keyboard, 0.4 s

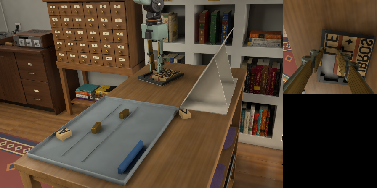R 55 484 1455, 1 100 0, 71 0 -70, 45. Camera 533, -2 41 91, 100 6 0

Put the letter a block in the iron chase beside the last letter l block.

> a2 r16 s2
